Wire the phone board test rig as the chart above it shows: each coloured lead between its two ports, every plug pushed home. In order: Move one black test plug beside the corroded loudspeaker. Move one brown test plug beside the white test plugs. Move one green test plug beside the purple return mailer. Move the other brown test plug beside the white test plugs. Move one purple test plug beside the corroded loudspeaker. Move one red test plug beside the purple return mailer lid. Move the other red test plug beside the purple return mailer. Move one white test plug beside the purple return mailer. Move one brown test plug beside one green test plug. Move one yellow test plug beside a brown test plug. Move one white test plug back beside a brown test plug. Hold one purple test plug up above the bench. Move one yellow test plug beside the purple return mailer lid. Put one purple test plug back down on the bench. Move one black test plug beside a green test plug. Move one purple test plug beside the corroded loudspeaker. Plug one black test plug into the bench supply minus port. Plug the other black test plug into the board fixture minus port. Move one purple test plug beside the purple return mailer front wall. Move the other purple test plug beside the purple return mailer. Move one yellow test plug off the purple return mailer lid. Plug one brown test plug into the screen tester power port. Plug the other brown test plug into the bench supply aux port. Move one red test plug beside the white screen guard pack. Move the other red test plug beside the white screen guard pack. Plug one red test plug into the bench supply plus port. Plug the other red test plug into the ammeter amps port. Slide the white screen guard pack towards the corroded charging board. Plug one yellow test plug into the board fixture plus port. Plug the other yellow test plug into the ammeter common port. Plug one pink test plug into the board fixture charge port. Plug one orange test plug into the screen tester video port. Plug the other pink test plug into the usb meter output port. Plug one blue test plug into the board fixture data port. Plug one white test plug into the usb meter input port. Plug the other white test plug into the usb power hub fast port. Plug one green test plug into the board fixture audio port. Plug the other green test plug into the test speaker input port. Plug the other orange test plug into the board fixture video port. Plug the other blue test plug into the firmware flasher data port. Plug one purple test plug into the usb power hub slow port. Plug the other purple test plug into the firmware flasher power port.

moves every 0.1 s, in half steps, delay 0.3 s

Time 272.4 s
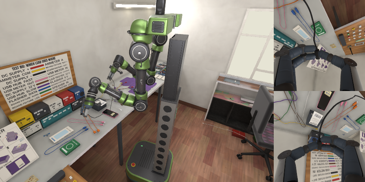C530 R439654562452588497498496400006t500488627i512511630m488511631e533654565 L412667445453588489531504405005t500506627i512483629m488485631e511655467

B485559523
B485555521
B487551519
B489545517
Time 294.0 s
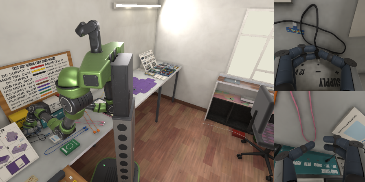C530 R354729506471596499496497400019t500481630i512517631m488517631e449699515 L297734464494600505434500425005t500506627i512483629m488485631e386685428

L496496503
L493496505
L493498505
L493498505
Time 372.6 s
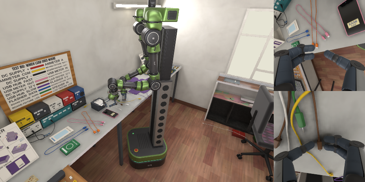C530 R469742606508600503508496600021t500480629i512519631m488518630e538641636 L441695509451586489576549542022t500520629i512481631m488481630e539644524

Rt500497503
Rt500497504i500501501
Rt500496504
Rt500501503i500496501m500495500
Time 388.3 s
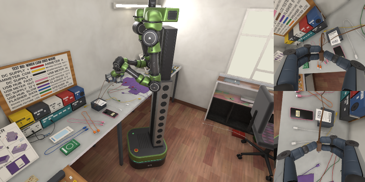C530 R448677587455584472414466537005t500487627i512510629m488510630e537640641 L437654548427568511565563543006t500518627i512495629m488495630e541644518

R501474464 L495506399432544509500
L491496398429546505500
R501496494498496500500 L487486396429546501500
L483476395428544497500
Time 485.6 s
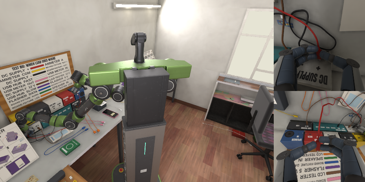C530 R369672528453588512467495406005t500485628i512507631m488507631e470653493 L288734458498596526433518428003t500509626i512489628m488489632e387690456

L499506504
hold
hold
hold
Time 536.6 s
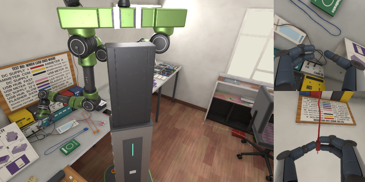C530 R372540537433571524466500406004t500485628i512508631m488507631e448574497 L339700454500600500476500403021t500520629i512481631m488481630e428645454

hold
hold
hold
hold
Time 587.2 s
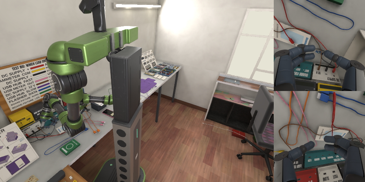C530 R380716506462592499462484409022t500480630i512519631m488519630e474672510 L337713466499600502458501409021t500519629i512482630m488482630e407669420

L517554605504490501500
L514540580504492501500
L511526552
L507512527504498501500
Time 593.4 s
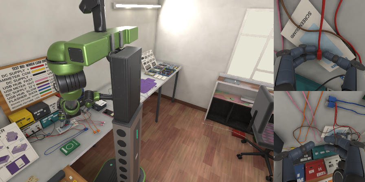C530 R390712510453588502460480411022t500480630i512519631m488519630e493667516 L347741496503600504494504400016t500518626i512485630m488485630e395657445

L502508496t500501502
L502510498
Lt500502502
hold
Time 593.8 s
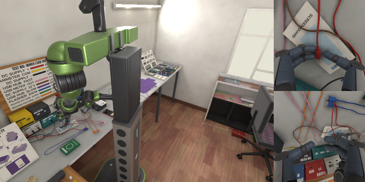C530 R390712510453588502460480411022t500480630i512519631m488519630e493667516 L347741496513599503495504400018t500518628i512483630m488483630e390653448

hold
Lt500503503
hold
Lt500503504m500498501
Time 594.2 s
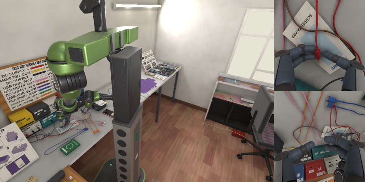C530 R391711510453588502460480411022t500480630i512519631m488519630e493667516 L347741496513599503495504400018t500517628i512482630m488483630e390652449

hold
Lt500499503i500504500m500503501
Lt500497502i500505500m500504501
hold
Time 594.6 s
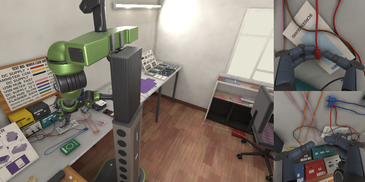C530 R390712510453588502460480411022t500480630i512519631m488519630e492667516 L347741496513599503495504400018t500518628i512482630m488483630e390652449

Lt500497501i500505500m500505500
Lt500497501i500505500m500505500
Lt500497502i500505500
Lt500502502i500501500m500499501
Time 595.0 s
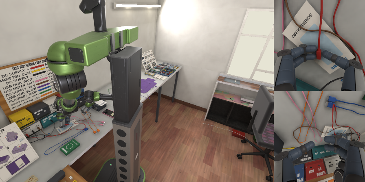C530 R390712510453588502460480411022t500480630i512519631m488519630e492667516 L347741496513599503495504400012t500515628i512486631m488485630e390652449

Lt500499500i500503498m500501500
Lt500497498i500505496m500503498
Lt500495497i500507495m500504498
Li500506497
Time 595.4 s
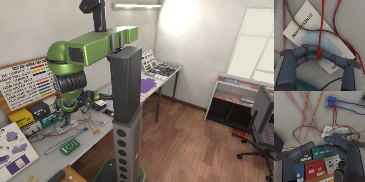C530 R390712510453588502460480411022t500480630i512519631m488519630e492667516 L347741496513599503495504400007t500512628i512488632m488489630e390652449

hold
Lt500495499
hold
L502506496
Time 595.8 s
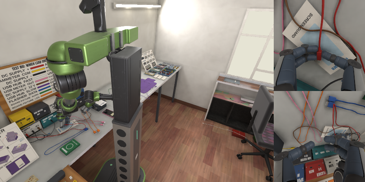C530 R390712510453588502460480411022t500480630i512519631m488519630e492667516 L347741496513599503495504400006t500512626i512489630m488489628e390652449

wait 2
L502498496502500500500
L502488496504500502500
L502480496506502503500
L503470494506506503500i500507496m500505498
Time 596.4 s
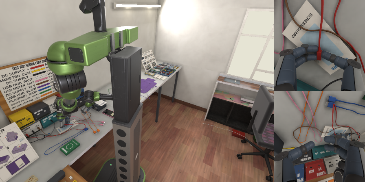C530 R390712510453588502460480411022t500480630i512519631m488519630e493667516 L347741496513599503495504400006t500512626i512489630m488489629e390652449

L499462490506512503500
L492452487508516503500
L473434490509522507500
L453414492511526509500
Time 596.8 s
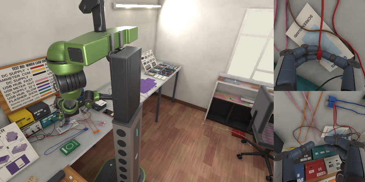C530 R390712510453588502460480411022t500480630i512519631m488519630e493667516 L347738496512599506493507400006t500512627i512489630m488489629e392656446

L432398481508530513500
L418396461504532515500
L416408431496530512500
L419424405491528507500
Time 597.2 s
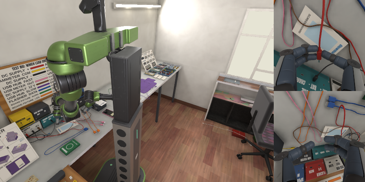C530 R390712510453588502460480411022t500480630i512519631m488519630e493667516 L342727494509599510480511403006t500512628i512489630m488489629e395659441

L417440391487528504500
L409450390487528504500
L398456396489530507500
L391460405493532509500
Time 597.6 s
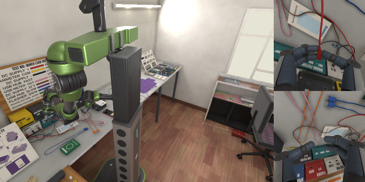C530 R390712510453588502460480411022t500480630i512519631m488519630e493667516 L328713484505600507463509407006t500512628i512489630m488489629e393661436

L390470415495532509500
L397484426497530510500
L413504438499526508500
L429520453501520506500
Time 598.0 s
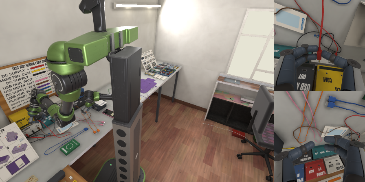C530 R390712510453588502460480411022t500480630i512519631m488519630e493667516 L311706467503600502448503415006t500512628i512489630m488489629e389661431

L444530469501514504500
L458532480
L473524490
L487512494
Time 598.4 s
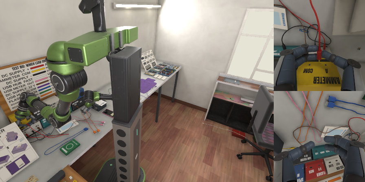C530 R390712510453588502460480411022t500480630i512519631m488519630e493667516 L297706457500600501436500423006t500512628i512489630m488489629e384659428

hold
hold
hold
hold
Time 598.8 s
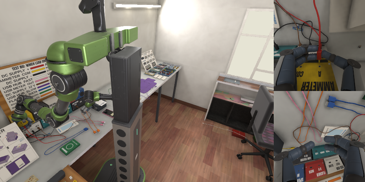C530 R390712510453588502460480411022t500480630i512519631m488519630e493667516 L292710456499600501435500424006t500512628i512489630m488489629e381657427

hold
hold
hold
L502498500
hold
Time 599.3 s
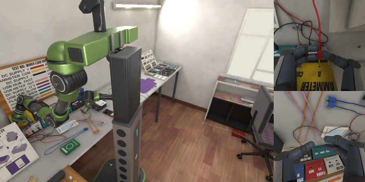C530 R390712510453588502460480411022t500480630i512519631m488519630e493667516 L292710456499600501435500424006t500512628i512489630m488489629e381658427

hold
L502494502502498502500
L499492504503494504500
L498490504505492507500
L496492503505492507500
L496494503
L495498505
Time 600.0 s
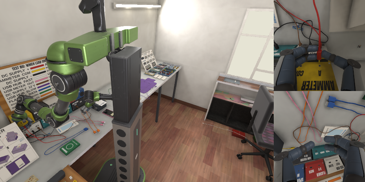C530 R390712510453588502460480411022t500480630i512519631m488519630e493667516 L292710456498600502436500424006t500512628i512489630m488489629e381658427

L493498505
L491498507
hold
hold
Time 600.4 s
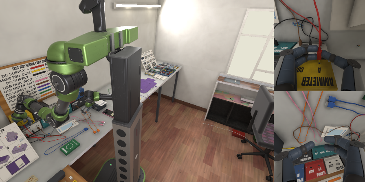C530 R390712510453588502460480411022t500480630i512519631m488519630e493667516 L291709457495600504438500421006t500512628i512489630m488489629e381658427

hold
Lt500494497i500506497m500504499
hold
hold
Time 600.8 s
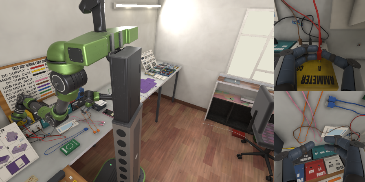C530 R390712510453588502460480411022t500480630i512519631m488519630e493667516 L290709458495600504438500421006t500512628i512489630m488489629e380657428

hold
Lt500490494i500509495m500507496
L500500500t500487491i500512493m500510494
L498500502
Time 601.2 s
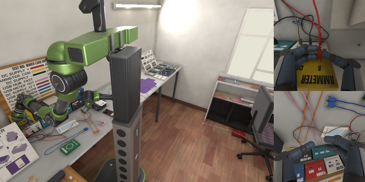C530 R390712510453588502460480411022t500480630i512519631m488519630e493667516 L290709458495600504438500421006t500512628i512489630m488489630e380657428

L494500503i500513493m500511494
L491498507
L489496509t500488493
L487496510
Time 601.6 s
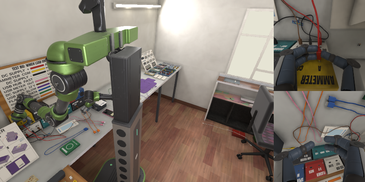C530 R390712510453588502460480411022t500480630i512519631m488519630e493667516 L290709458495600504438500421004t500511627i512489630m488489630e379656428

L485496510
L485496510
L482496512
hold
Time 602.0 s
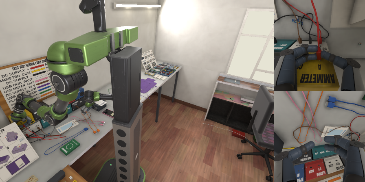C530 R390711510453588502460480411022t500480630i512519631m488519630e493667516 L288709459495600504438500421004t500511627i512489630m488490630e378655429

hold
L489496509
hold
L498496504
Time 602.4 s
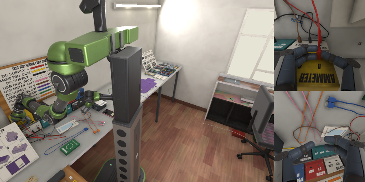C530 R391711510453588502460480410022t500480630i512519631m488519630e492667516 L287709459495600504438500421004t500511627i512489631m488490630e376654430

L502496500
L504496501
hold
hold
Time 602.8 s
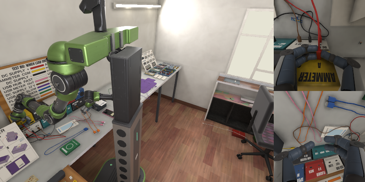C530 R391711510453588502460480411022t500480630i512519631m488519630e492667516 L287709459495600504438500421004t500511627i512489631m488490630e376654430

hold
hold
hold
hold
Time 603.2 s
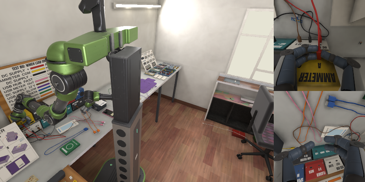C530 R390712510453588502460480411022t500480630i512519631m488519630e493667516 L287709459495600504438500421004t500511627i512490631m488490630e377655430

R494502499500492498500t500492500i500508500m500508500 L502496500t500489493i500511493m500510494
R486504496501482496500t500483505i500517505m500517505 Lt500496498i500504497m500503498
R474508495501468490500t500477515i500524516m500524516 Lt500505501i500496499m500496500
R465510493502456484500t500475514i500527514m500527515 Lt500508503i500493500m500493501
R451514492505442480500t500477510i500526510m500526510 Lt500508503i500493500m500493501
R441516490507432477500t500483504i500517503m500517503 L504498499t500505502m500494501
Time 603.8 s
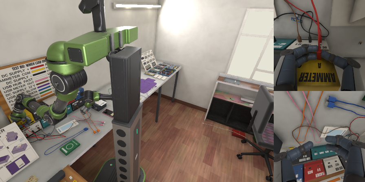C530 R389712510453589500463481409034t500473631i512525632m488525631e492667516 L287709459495600504438500421005t500511627i512490631m488490630e377655430

R435518488511426475500t500489501 L507496495t500501500i500498500m500498500
R433520487513422475500 L513490492
R433520485517422476500 L526476489
R433520485519422478500 L542460487
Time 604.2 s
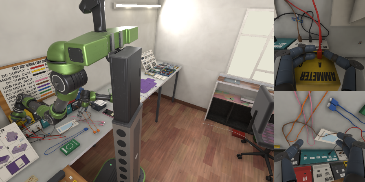C530 R382714508464593490489485402095t500444645i512557647m488556647e485669512 L287709460495600504438500421019t500519630i512483631m488483631e377655430

R434518483521424480500 L564446486
R436518484522426483500 L586440487498502498500
R442518484520432486500 L614454489497506496500
R449516487519440490500 L634472489495510493500
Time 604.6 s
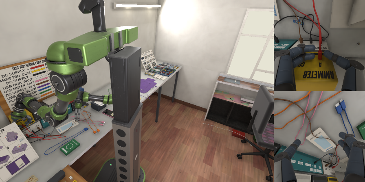C530 R372718506484598486530492405103t500439646i512560647m488559647e471672509 L290706458495600504438500421020t500519629i512482631m488482631e380657428

R461510491515454494500 L642488490495512493500
R473506492510468497500 L636494491495510493500
R486502496506482499500 L610498492495508493500
R494502497 L581500494495506493500
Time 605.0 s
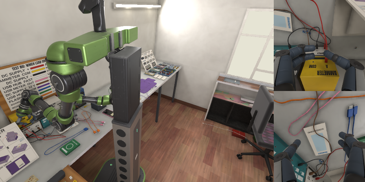C530 R362721504497600494564497423103t500439646i512560647m488559647e460672507 L306698456496600503436500423020t500519629i512482631m488482631e391664424

L549500496
hold
hold
hold
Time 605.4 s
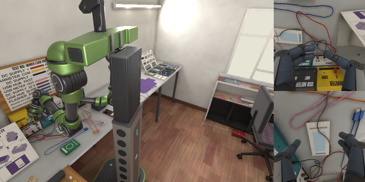C530 R358722503499600498575500433103t500439646i512560647m488559647e457672507 L325698455499600500432499426020t500519629i512482631m488482631e404669419

hold
R502518500
R502540500
R502560502
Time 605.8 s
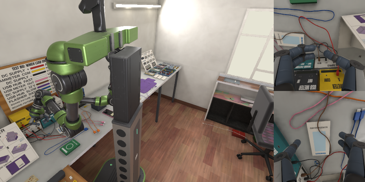C530 R358722503499600499575500433103t500439646i512560647m488559647e457672507 L328698455500600500432500427020t500519629i512482631m488482631e406669418

R502570502 L502500500
R502562500
R502552500
R502538498
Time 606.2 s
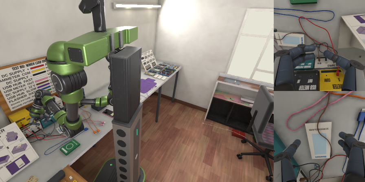C530 R358729503499600498575500433103t500439646i512560647m488559647e457672507 L328698455500600500432500427020t500519629i512482631m488482631e406669418

R502528500
R502516500
hold
hold
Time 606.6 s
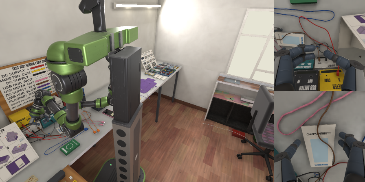C530 R358737503499600499575500433103t500439646i512560647m488559647e457672507 L328698455500600500432500427020t500519629i512482631m488482631e406669418

R502500498
hold
Ri500500499
Rt500505500i500496500m500496500
hold
Rt500505500i500495500m500496500
Rt500505500i500495500m500496500
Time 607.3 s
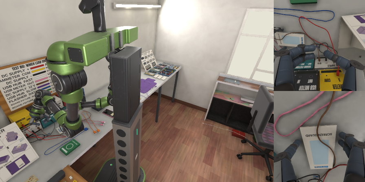C530 R358739503499600498575499433103t500439646i512559647m488559647e456672506 L328698455500600500432500427020t500519629i512482631m488482631e406669418

Rt500505500i500495500m500496500
Rt500505500i500495500m500496500
Rt500505500i500494500m500495500
Rt500505500i500494500m500495500
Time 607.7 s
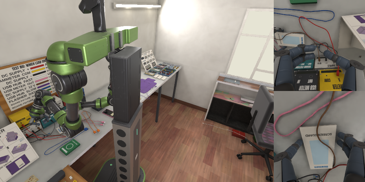C530 R358739503499600498575499433092t500446645i512555646m488555647e456672506 L328698455500600500432500427020t500519629i512482631m488482631e406669418

Rt500501500i500499500m500495500
Rt500502500i500498500m500499500
Rt500506500i500495500m500497500
Rt500510500i500492500m500494500
Rt500510500i500492501m500493501
Rt500511500i500491501m500492500
Ri500490501
Rm500492500
